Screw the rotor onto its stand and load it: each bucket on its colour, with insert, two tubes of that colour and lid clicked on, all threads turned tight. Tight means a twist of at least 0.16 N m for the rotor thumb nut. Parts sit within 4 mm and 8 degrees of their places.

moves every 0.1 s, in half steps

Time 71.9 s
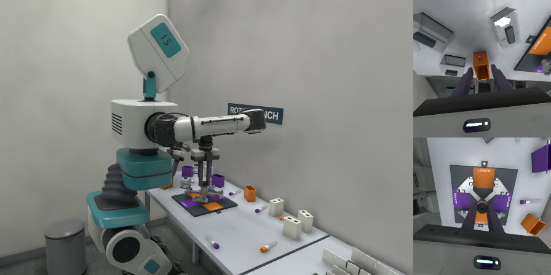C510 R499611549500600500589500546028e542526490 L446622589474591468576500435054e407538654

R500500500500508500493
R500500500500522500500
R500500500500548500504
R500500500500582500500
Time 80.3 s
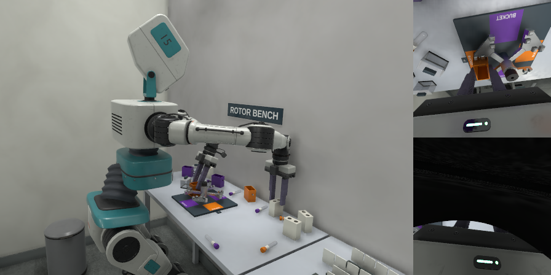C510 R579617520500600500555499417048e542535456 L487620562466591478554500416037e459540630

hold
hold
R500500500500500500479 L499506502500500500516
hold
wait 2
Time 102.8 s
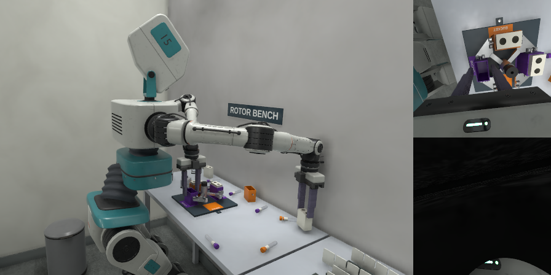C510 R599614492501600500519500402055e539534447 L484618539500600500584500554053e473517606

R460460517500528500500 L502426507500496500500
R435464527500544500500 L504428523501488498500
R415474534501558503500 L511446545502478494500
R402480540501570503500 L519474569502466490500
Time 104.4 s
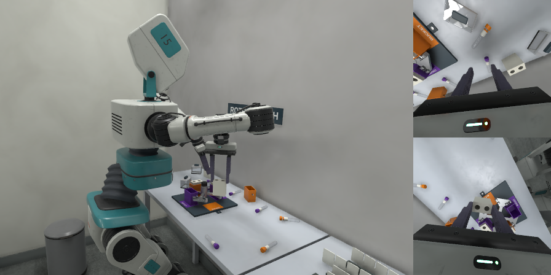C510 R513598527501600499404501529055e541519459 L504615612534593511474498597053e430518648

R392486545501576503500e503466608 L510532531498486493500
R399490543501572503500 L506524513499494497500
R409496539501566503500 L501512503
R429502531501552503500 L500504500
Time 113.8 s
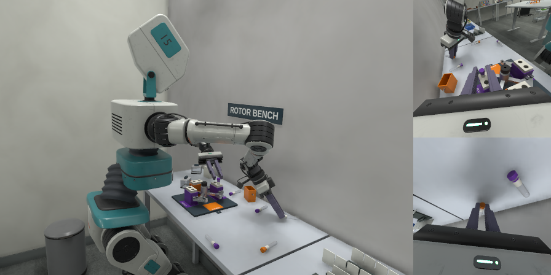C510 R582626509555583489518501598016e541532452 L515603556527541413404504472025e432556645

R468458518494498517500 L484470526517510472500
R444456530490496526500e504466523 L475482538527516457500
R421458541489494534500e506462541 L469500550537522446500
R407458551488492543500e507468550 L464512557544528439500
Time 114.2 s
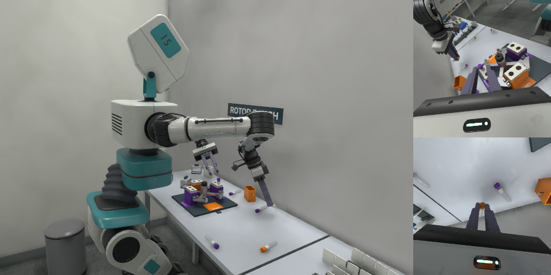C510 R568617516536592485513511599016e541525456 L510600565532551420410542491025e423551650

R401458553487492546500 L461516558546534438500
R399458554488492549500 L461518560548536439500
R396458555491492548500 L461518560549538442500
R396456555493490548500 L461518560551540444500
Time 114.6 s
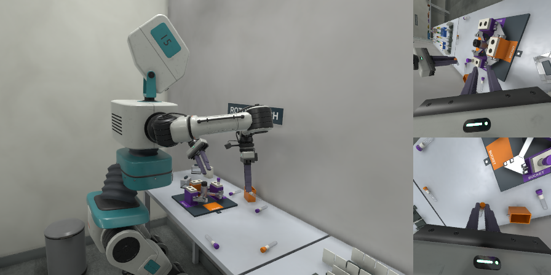C510 R545607529503598479500521598016e543522469 L501604579538563432442573536025e409548653

R396456555495490549500 L463518561552542447500
R396456555496492550500 L462518563552544451500
R398454556498492551500 L462518563553546454500
R398452556501492549500 L460518562555550456500
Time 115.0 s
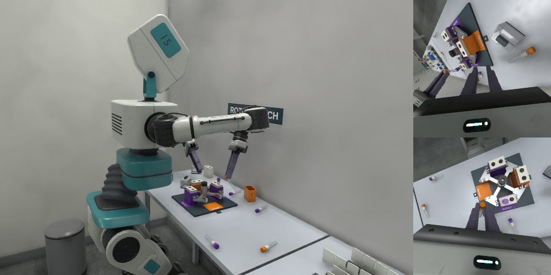C510 R522597541468592475485521597016e543523482 L492608593543573446490563577025e395545653

R398450556502492548500 L460518562556550459500
R399450554502494548500 L461516560556550463500
R401450555503494550500e489524552 L461518560557552468500
R405456554505496549500 L466522556551548472500
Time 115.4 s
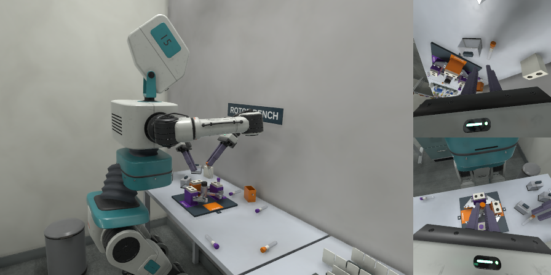C510 R500585554438574474473511596016e541528495 L484612606546580462536522591025e383542651

R414468549506498543500 L473530545543540477500
R432492539505498534500 L480534531531530486500
R454522528504498523500 L487532517517518494500
R475540516503500514500 L495526509507506498500
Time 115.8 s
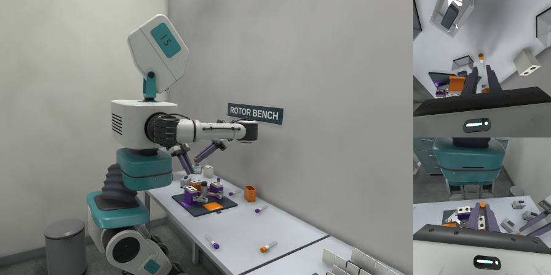C510 R487586561423559475470501595016e538537503 L480619612547582469554500584025e378541650

R489542507 L499514504503502499500
R497534501 L500504500
R500518500
R502508501
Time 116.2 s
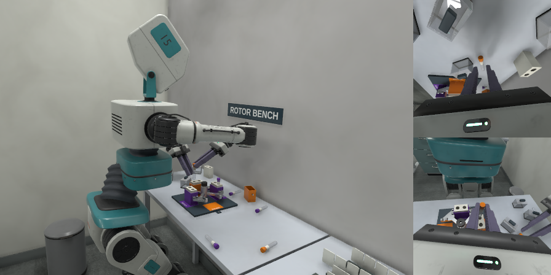C510 R486592562423559476470500596016e538541504 L480620612548582469555500584025e378541650

R500502500500500500500
hold
R501500498
hold
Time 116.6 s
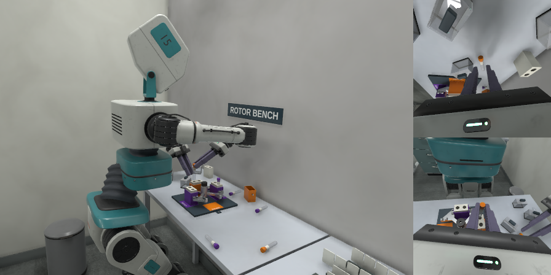C510 R486592562422558476471500596016e538542504 L480620612548582469555500584025e378541650

L500502500
R500502500 L500506500
R500506500502500501500 L501518498
R502512501 L503532499498498499500e516502504
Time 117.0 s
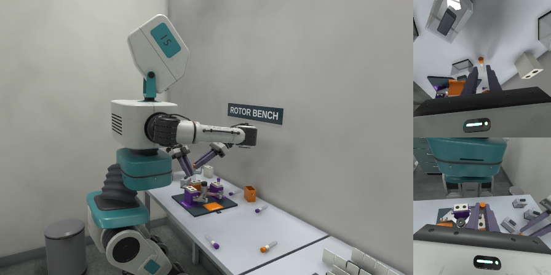C510 R486593562422558476470499596016e538542503 L480623612548582469555500584025e378542650

R502518501502500501500 L503536499e516504504
R500524500 L500534500
R500532500 L498528499
R500538500 L500514500
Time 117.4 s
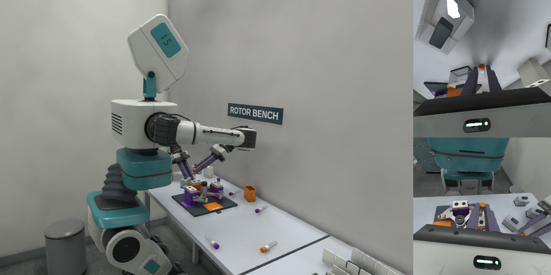C510 R486599562422558477470499596016e537545504 L480630612548582469554500584025e381543650

R500540500
R500538500
R500530500 L500500500
R500520500
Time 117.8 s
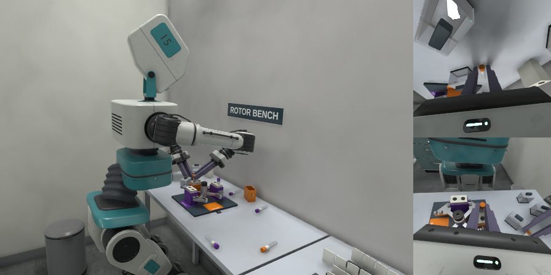C510 R486606562422558476470499595016e536549505 L480630612548582469554500584025e381544650

R500514500
hold
R502506501
hold
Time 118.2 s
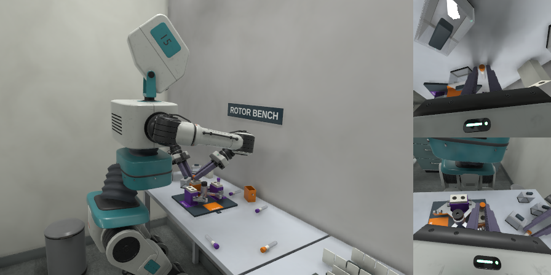C510 R486607562422558476470499595016e536550505 L480630612548582469554500584025e381544650

hold
R500506500501500498539 L500500500500500500487
hold
hold
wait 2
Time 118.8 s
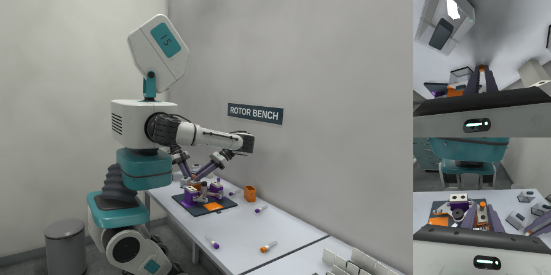C510 R486608562422558476470499595041e536550505 L480630612548582469554500584015e381544650

hold
L502500501500500500496
hold
L500500500
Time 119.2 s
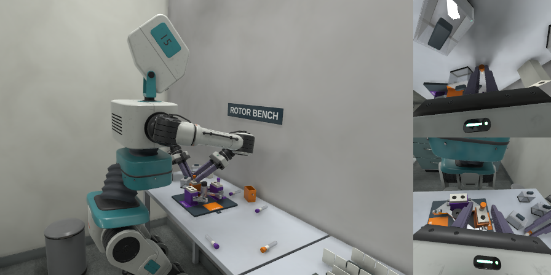C510 R486608562422558476470499595055e536550505 L480630612548582469554500584015e381544650

R500496500 L500498500
R500490500 L500492500
R505478498504498500500 L500478500
R514466492511496498500 L498464499499500502500
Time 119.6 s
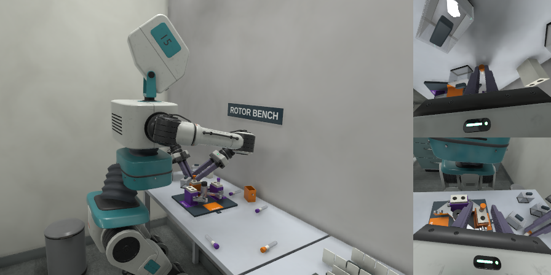C510 R487605562422559477470498595055e537549504 L480627612548582469554500584015e380543650

R528466481524492494500 L501448492495496507500
R547472471538484489500 L506438485489490513500
R566486460551476483500 L507438469478480526500
R579500453561470480500 L512444455467472537500
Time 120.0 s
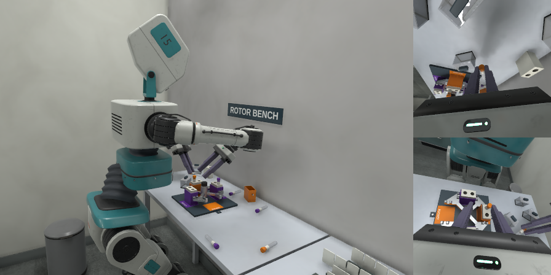C510 R497599556430571487458475587055e542542490 L481615608542584465546514588015e382541651

R587506449563464474500 L516454446463464548500
R589508454562462470500 L516460440460460556500
R593508473559460468500 L515462437463458561500e595494509
R595508491554456464500 L517462436467458565500
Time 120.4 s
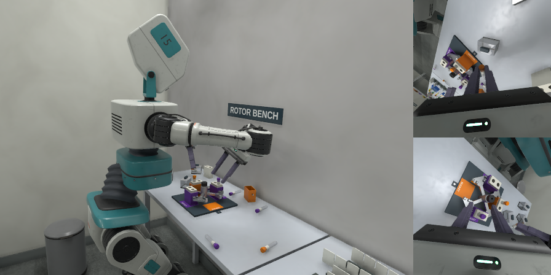C510 R517601546449586507429453552055e543541467 L484605595519584449505551586015e400541654

R600508512549454459500 L517462438474458569500
R603506527546454455500e496496475 L515460437478458571500
R603506538543454454500e497496484 L516460440482460570500
R600508541539454453500 L516460440488462572500
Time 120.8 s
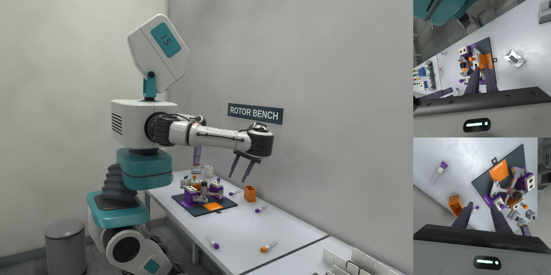C510 R537602550470592524407467513055e543540460 L487597583495579438456554572015e423539651

R587516535531460458500 L516460440494466574500
R569524526521470465500 L517464442496468573500
R544528519513482475500 L514478452500474564500
R522526510507490486500 L510492461502480552500
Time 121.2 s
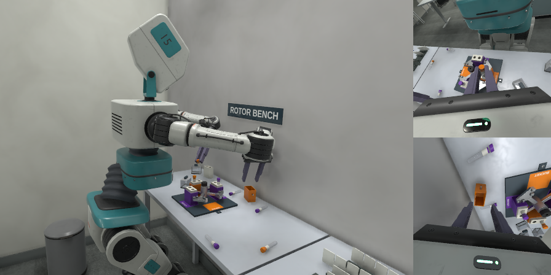C510 R555607557490592538402497481055e542543459 L491589569468565431416516553015e442537643

R508518503 L507508475503486533500
R502510501 L505518487500494517500
L501516496500498506500
L500510500
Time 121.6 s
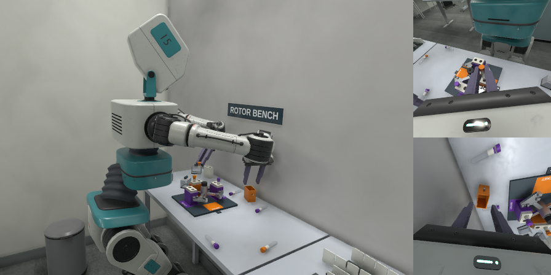C510 R556610558492592539402500479055e542544459 L492591565462559429412500547015e448539639

hold
hold
hold
R500502500 L500502500
R500508500 L500504500
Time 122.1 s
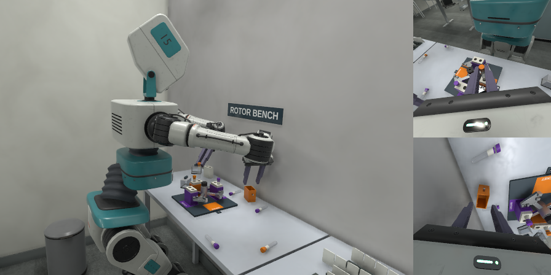C510 R556610558492592539402500479055e542544459 L492592566462560429412500547015e448540640

R500522500502500501500 L500510500
R500532500 L501516498
R500538500 L501522498
R499542502 L500528500
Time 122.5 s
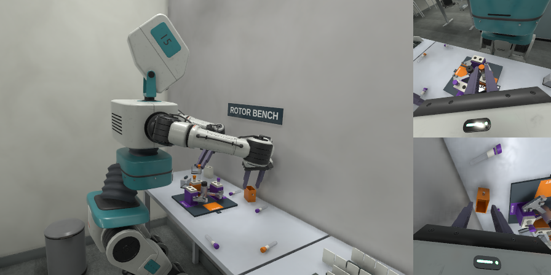C510 R556616558491591540402500479055e541547459 L492595565462559429412500547015e448541639

R500534500 L500534500
R500526500 L500540500
R500514500 L500540500
R500508500 L500536500
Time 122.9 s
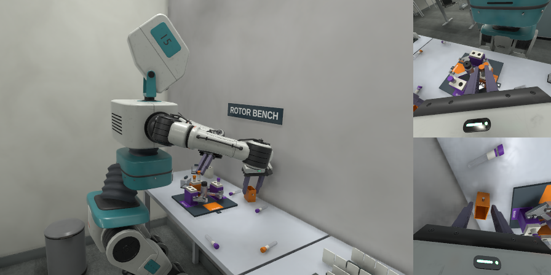C510 R556622558491591540402500479055e541550460 L492603565462559429412500547015e449545638

L500528500
L500518500
L500508500
L500504500
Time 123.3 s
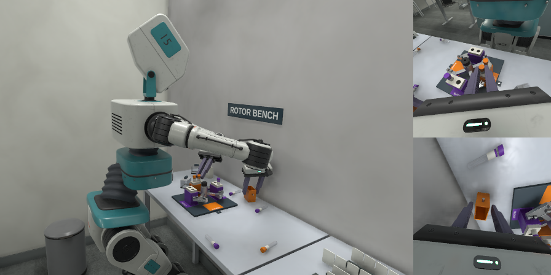C510 R556622558491591540402500479055e541550460 L492607565462559429412500547015e449548637

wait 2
R500500500500500500479 L500504500500500500540
L500504500500500500540
L500504500503498499540
L500504500503498499540
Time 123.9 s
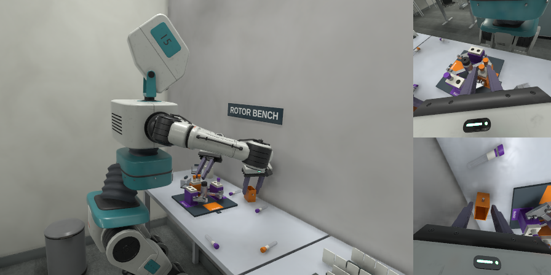C510 R556623558491591540402500479055e541550460 L492608565463559429412500547039e449548638

L500500500500500500533
hold
hold
R500500500500500500493
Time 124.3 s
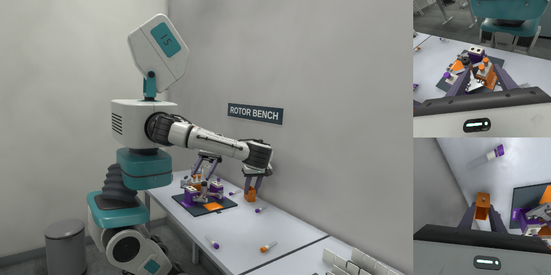C510 R556623558491591540402500479038e541550459 L492608565463559429412500547072e449548638

R500498500500500500504 L499496502
R500496500 L499494502
R496488499499496497500 L499488504500504496500
R492476497499490497500 L497480509498510489500
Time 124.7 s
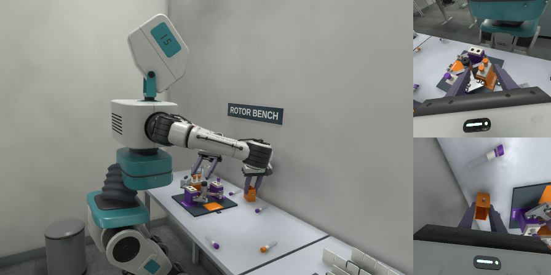C510 R556621558492591540402501478038e541549459 L492607566462560429412501548072e449547638

R482464491495478496500 L494478523496520475500
R468454484492460493500 L487480540494534457500e475474523
R455448477489440490500e507464509 L482488553490546445500
R444446473486426491500 L481498563489556438500
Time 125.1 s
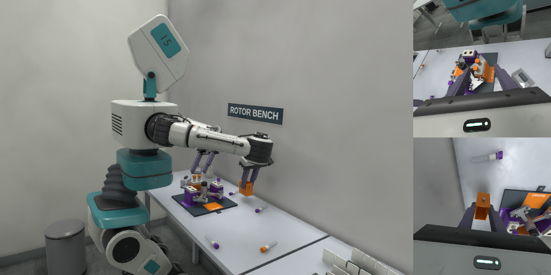C510 R549612554486594531414504450038e542544460 L489603574465568435431528567072e443543642

R436448470488420493500 L479504567490564434500
R432452466489416496500 L479506569492568435500
R430460463489414500500 L479504569495572438500
R428472465492412505500 L481506570496574441500
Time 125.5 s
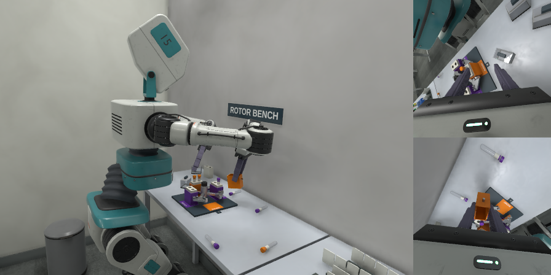C510 R534602547477597510461500408038e543538465 L485603589471580447493553584072e433542648

R426488464495414509500 L483506568497576445500
R422504463495416513500 L488504568498578448500
R427514462496420516500 L501504566499580451500
R433518467498428516500e500516523 L514504565501582456500
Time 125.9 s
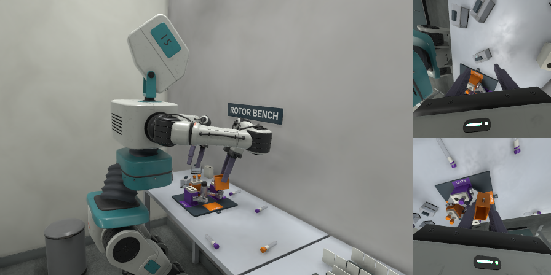C510 R520601540469595491517497402038e544540471 L482604603478589459553546571072e424541651

R448520474501446515500e499510519 L529504564505584459500
R466520483500466511500e499512515 L537502563506586460500
R480516490500482506500 L541502562507588464500e511486498
R493508495499492504500 L543502563510590467500e514488497
